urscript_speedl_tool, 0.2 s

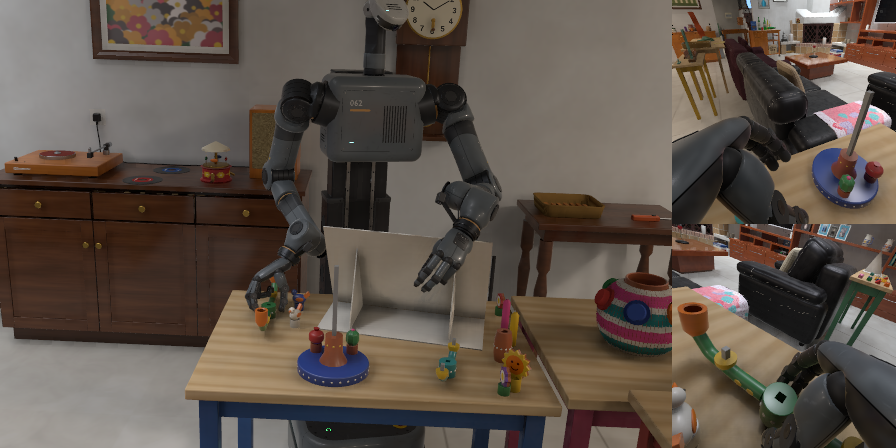R -154 731 1722, 9 92 -37, -98 0 -21, 48, tips 17 15 124, 27 79 125, 6 80 124, -13 40 67. L 218 549 1492, -56 83 9, 14 -1 99, 55, tips 17 -11 124, 27 -82 125, 6 -83 124, -13 -40 67. Base. Camera 754, 1 28 96, 100 -3 0

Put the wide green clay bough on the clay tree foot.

speedl(in_tool([0.000, 0.000, 0.000, 0.00, 0.00, 0.00]), a=5) # right
rq_move(184) # right
set_thumb([0.000, 0.026, 0.000]) # right
set_index([-0.003, -0.033, 0.000]) # right
set_middle([0.000, -0.036, 0.001]) # right
set_ring([0.000, 0.000, 0.000]) # right
speedl(in_tool([0.000, 0.000, 0.000, 0.00, 0.00, 0.00]), a=5) # left
rq_move(110) # left
set_thumb([0.000, 0.000, 0.000]) # left
set_index([0.000, 0.000, 0.000]) # left
set_middle([0.000, 0.000, 0.000]) # left
set_ring([0.000, 0.000, 0.000]) # left
set_base([0.000, 0.000, 0.00])
